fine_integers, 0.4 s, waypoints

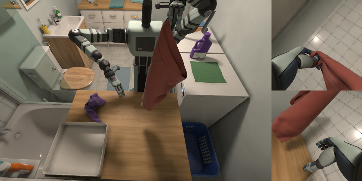R 499 -162 1126, 34 24 -91, 74 53 41, 73, tips 13 -3 104, 17 82 105, 3 82 105, -11 82 103. L 506 72 1564, 71 -14 -69, -68 13 -72, 0, tips 19 -58 94, 16 -69 108, 5 -28 100, -10 -56 103. Base. Camera 983 -41 1821, -58 -2 -81, -4 100 0
49938,-16150,112635,13176,25759,5572,7297,1261,-327,10442,1739,8242,10507,306,8218,10530,-1095,8238,10268,50609,7161,156423,-15887,19375,-8323,0,1926,-5843,9369,1567,-6940,10767,479,-2845,9984,-1044,-5576,10261,0,0,0

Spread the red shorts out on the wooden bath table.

46853,-20177,114637,12274,25481,6910,8060,1262,-1100,10343,1739,8843,10457,307,8962,10525,-1093,8923,10211,50433,7016,156549,-15868,19355,-8337,0,1817,-7165,8188,1640,-5540,10702,504,-2512,9753,-1042,-5583,10259,-11,2,0
